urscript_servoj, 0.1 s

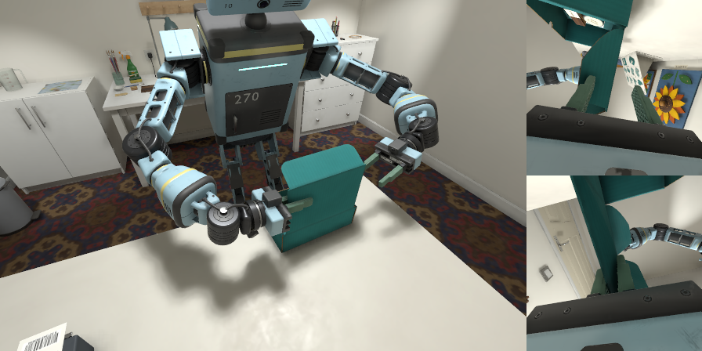R joints 87 31 -76 63 -21 63 -98, 583 -61 975, -7 99 -9, -100 -7 0, 11. L joints 81 50 -66 87 -45 49 -75, 569 154 975, 17 -92 -34, 98 18 1, 59. Torso joints 442. Base. Camera 954 -304 1391, -74 27 -62, 36 93 -2
servoj([1.5169, 0.5439, -1.3219, 1.1048, -0.3648, 1.0961, -1.7049]) # right
rq_move(230) # right
servoj([1.4221, 0.8706, -1.1520, 1.5142, -0.7798, 0.8502, -1.3024]) # left
rq_move(117) # left
set_torso([0.442])
set_base([0.000, 0.000, 0.0000])

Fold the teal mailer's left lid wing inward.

servoj([1.5137, 0.5457, -1.3280, 1.1059, -0.3692, 1.0813, -1.6978]) # right
rq_move(254) # right
servoj([1.3559, 0.7811, -1.1026, 1.4674, -0.6969, 0.8761, -1.4229]) # left
rq_move(116) # left
set_base([0.000, 0.000, 0.0001])
